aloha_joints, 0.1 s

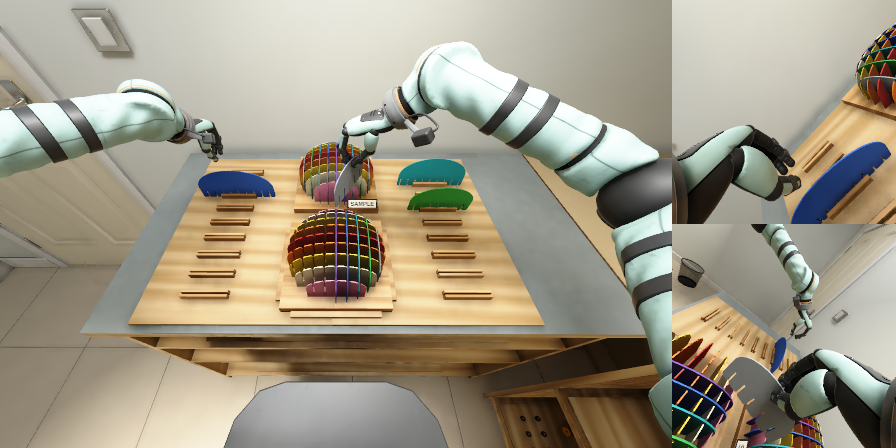R joints 81 48 -53 92 118 -72 6, 532 -34 1067, 1 12 -99, 32 94 12, 0, tips 15 38 101, 18 48 104, 5 46 102. L joints 87 71 -81 90 79 -57 68, 640 291 1010, 12 0 -99, -99 0 -12, 11, tips 12 -28 104, 18 -51 105, 4 -51 105. Torso joints 250. Base. Head 0 45. Camera 137 0 1369, 62 0 -78, 0 -100 0
[1.523, 1.232, -1.419, 1.568, 1.382, -0.992, 1.180, 0.13, 0.012, -0.028, 0.104, 0.018, -0.051, 0.105, 0.004, -0.051, 0.105, 1.421, 0.846, -0.934, 1.599, 2.056, -1.257, 0.106, 0.00, 0.015, 0.038, 0.101, 0.018, 0.048, 0.104, 0.005, 0.046, 0.102, 0.250, 0.000, 0.000, 0.000, 0.001, 0.777]

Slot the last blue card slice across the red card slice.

[1.523, 1.232, -1.419, 1.569, 1.382, -0.991, 1.179, 0.13, 0.012, -0.028, 0.104, 0.018, -0.051, 0.105, 0.004, -0.051, 0.105, 1.444, 0.740, -0.940, 1.607, 2.144, -1.292, 0.006, 0.00, 0.017, 0.051, 0.094, 0.017, 0.039, 0.100, 0.004, 0.039, 0.099, 0.250, 0.000, 0.000, 0.000, -0.001, 0.776]
